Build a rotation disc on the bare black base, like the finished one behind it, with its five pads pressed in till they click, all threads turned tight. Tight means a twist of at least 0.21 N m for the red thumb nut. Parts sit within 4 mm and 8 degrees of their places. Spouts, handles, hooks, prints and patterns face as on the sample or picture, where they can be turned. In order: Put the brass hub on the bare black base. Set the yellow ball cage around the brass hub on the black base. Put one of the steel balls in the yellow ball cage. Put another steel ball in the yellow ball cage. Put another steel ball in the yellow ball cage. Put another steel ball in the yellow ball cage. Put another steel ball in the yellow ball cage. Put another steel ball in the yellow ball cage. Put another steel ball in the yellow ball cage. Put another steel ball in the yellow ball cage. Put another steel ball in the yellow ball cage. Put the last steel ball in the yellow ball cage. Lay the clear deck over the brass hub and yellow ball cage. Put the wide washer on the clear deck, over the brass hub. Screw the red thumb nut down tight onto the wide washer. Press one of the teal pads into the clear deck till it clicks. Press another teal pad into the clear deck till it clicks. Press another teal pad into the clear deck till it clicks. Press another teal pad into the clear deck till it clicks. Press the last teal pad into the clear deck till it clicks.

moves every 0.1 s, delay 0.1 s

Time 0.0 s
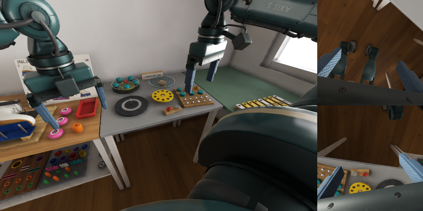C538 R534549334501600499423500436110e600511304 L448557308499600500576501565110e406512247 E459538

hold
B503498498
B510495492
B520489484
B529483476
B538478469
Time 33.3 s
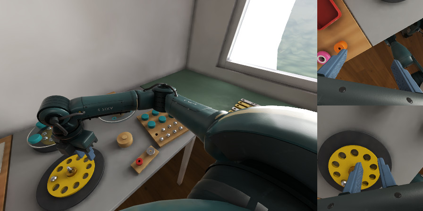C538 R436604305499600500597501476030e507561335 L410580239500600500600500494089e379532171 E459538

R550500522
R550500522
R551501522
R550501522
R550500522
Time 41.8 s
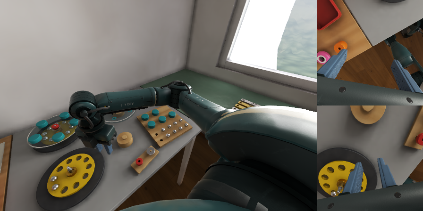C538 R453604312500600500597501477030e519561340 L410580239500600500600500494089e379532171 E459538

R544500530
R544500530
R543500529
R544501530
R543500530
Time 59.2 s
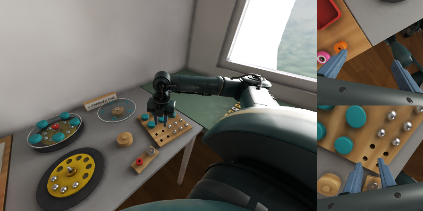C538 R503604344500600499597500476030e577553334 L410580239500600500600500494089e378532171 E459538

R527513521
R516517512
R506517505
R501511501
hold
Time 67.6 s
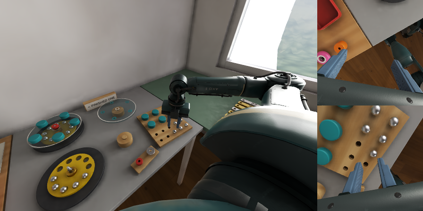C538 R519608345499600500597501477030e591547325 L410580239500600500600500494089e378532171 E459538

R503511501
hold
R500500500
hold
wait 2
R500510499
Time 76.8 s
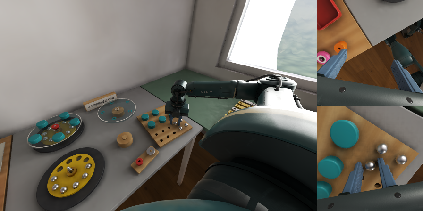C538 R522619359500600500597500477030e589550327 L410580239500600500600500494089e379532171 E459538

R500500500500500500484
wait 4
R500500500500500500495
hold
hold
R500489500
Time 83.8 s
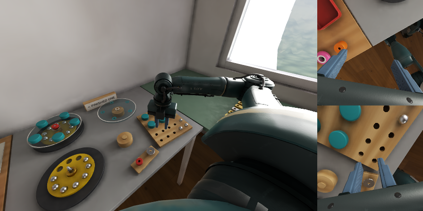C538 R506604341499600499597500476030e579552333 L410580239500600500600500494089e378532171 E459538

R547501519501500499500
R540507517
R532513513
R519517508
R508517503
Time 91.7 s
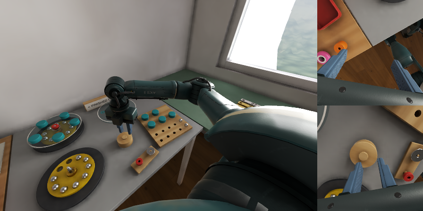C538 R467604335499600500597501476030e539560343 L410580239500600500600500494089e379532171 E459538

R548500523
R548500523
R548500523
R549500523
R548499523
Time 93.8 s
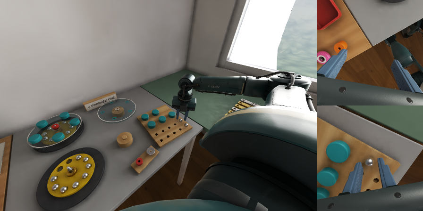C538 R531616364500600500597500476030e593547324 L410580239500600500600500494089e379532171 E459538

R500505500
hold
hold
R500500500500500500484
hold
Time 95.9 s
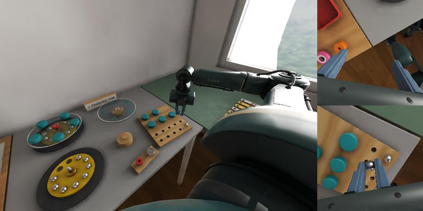C538 R526604362500600500597500476018e592546324 L410580239500600500600500494089e378532171 E459538

R454498478e473510520
R452501477
R452500478
R452500477
R452500477500500501500
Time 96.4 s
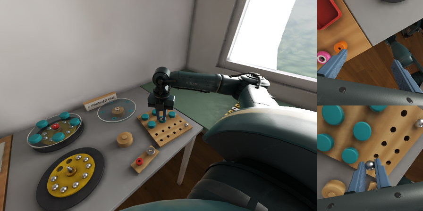C538 R501602351501600501597499476018e576552335 L410580239500600500600500494089e378532171 E459538

R452501477
R452501477
R452500477
R453500477
R453500477499500501500e451504502
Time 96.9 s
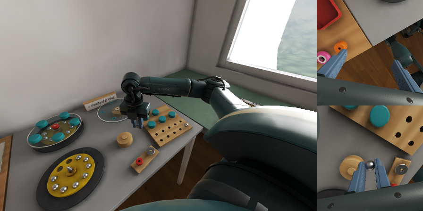C538 R475603338500600501597500476018e552559342 L410580239500600500600500494089e379532171 E459538

R453500477e451502499
R452500477e450501496
R453501478
R453500478
R452500477
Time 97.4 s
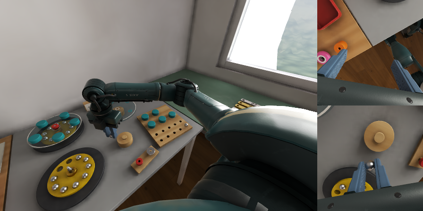C538 R449603326500600500597500476018e524560341 L410580239500600500600500494089e379532171 E459538

R452500477
R452500477
R453500478
R454501478
R460506481
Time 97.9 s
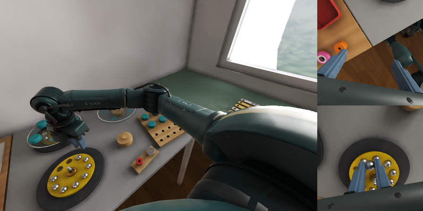C538 R423603314500600500597500476018e498559331 L410580239500600500600500494089e379532171 E459538

R468512485
R481516492
R493518497
R499512500500499500500
hold
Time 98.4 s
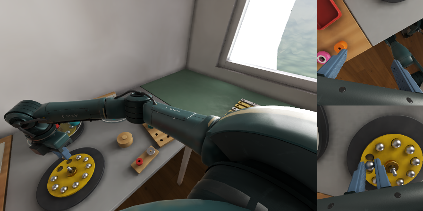C538 R411610308500600500597500476018e485559320 L410580239500600500600500494089e378532171 E459538

hold
R499509500
R499517500
R500518500
R500512500501500500510
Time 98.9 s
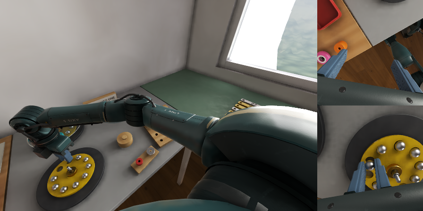C538 R411615308500600500597500477018e485561319 L410580239500600500600500494089e379532171 E459538

R500506500501500500506
hold
hold
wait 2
R500489500
R500477501
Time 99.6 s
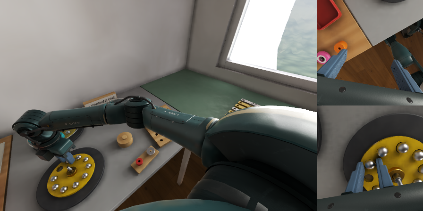C538 R411617308500600501597500477024e485563318 L410580239500600500600500494089e379532171 E459538

R504471502
R510472504499501500506
R523480509
R536489514
R545496517
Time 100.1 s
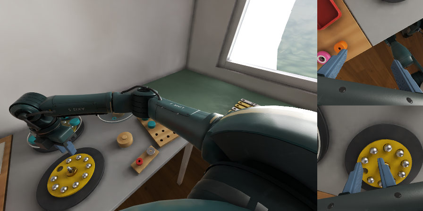C538 R418604311500600500597500476030e489558324 L410580239500600500600500494089e379532171 E459538

R548500518
R549501518
R550500518
R549500518
R549501519
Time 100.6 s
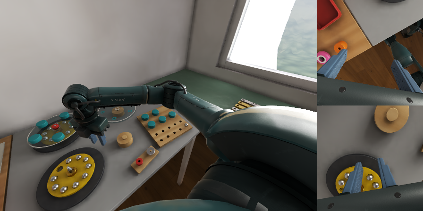C538 R444603321499600501597501476030e514560338 L410580239500600500600500494089e379532171 E459538

R550501519
R550501519
R550501519
R548500519
R548500519
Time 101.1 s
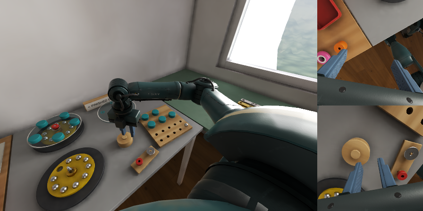C538 R471604331500600500597501476030e542560343 L410580239500600500600500494089e378532171 E459538

R549500519
R549500519
R549500519
R549500519
R549500519
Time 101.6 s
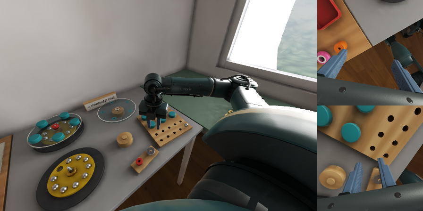C538 R498604341500600500597500476030e570555337 L410580239500600500600500494089e378532171 E459538

R550500519
R549500519
R549500519
R548501519
R542507516
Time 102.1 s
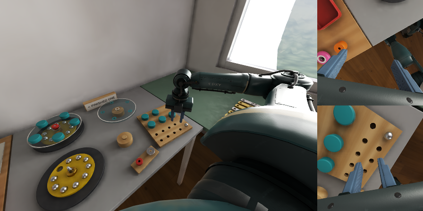C538 R522604350499600500597501476030e593546324 L410580239500600500600500494089e379532171 E459538

R533513513500500499500
R519517507
R507518502
R502511500
hold
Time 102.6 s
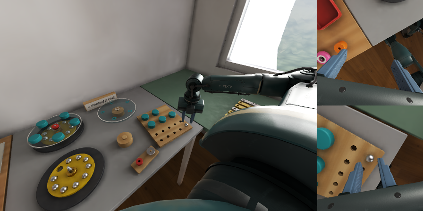C538 R537611355500600499597500476030e599541317 L410580239500600500600500494089e379532171 E459538

R500500500
hold
R500502500
R500510501
R500518502
R500517502
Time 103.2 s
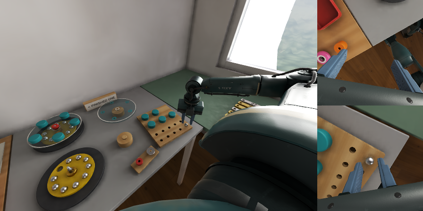C538 R537615356500600499597500476030e599541317 L410580239500600500600500494089e379532171 E459538

R500511500
R500506499
hold
hold
R499499501500500500484
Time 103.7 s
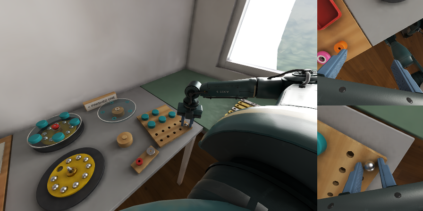C538 R537619356500600499597500476030e598543318 L410580239500600500600500494089e379532171 E459538

hold
R500500500
hold
hold
R500500500500500500495
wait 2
R500489500
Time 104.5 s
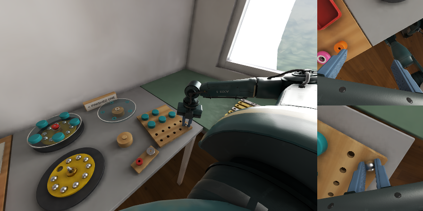C538 R536619356500600499597500476018e598543318 L410580239500600500600500494089e379532171 E459538

R500477500
R498471499
R495470498
R484475494
R472482488
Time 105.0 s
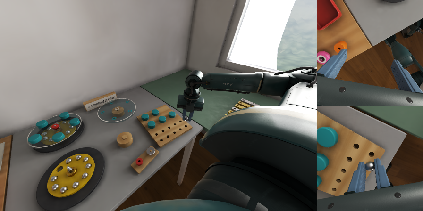C538 R535606355500600500597500476018e599541317 L410580239500600500600500494089e378532171 E459538

R461491483
R455498481
R452500480500500501500e469516526
R450500479
R451500479
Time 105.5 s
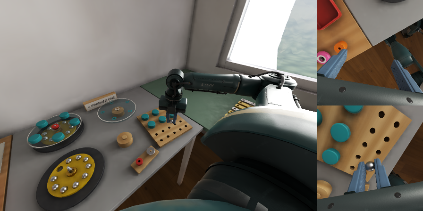C538 R513603346500600500597500476018e588548328 L410580239500600500600500494089e378532171 E459538

R451501478
R452500479
R452500479
R452500479
R452501479
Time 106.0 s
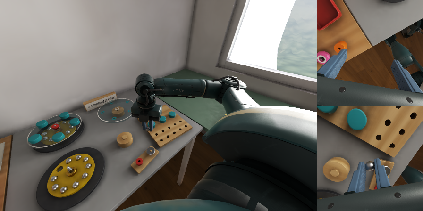C538 R486603335500600500597500476018e563557340 L410580239500600500600500494089e378532171 E459538

R453501479e449506506
R452500479e448503503
R452500480
R453500480
R453500479
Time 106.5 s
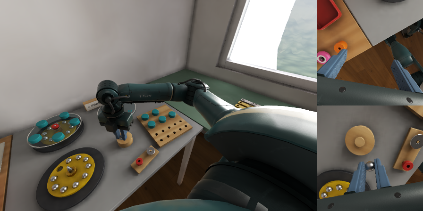C538 R460603324501600500597499476018e534561342 L410580239500600500600500494089e379532171 E459538

R452500479
R453500480
R453500479
R452500479
R452500480
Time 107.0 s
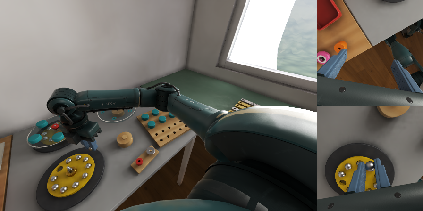C538 R434603313501600500597499476018e507561335 L410580239500600500600500494089e379532171 E459538

R452500480
R453501480
R459505483
R467511487
R480516493
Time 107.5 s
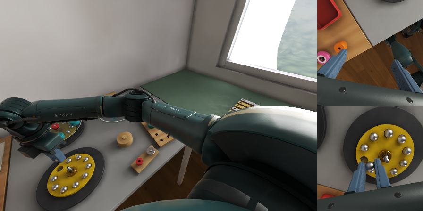C538 R410604302501600500597499476018e484557320 L410580239500600500600500494089e379532171 E459538

R492517497
R498511500
hold
hold
hold
R501507501
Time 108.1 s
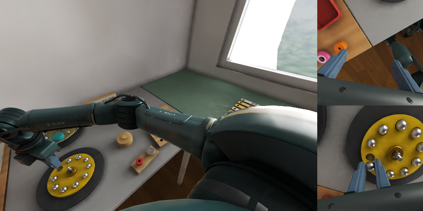C538 R406610301500600500597500476018e480559314 L410580239500600500600500494089e379532171 E459538

R501513501
R500515501
R500514500
R500510499
R500506500501500500510
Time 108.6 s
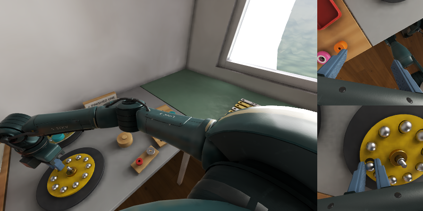C538 R406616301500600500597500476018e480562314 L410580239500600500600500494089e379532171 E459538

R500502500501500500506
R500501500500500500500
hold
hold
hold
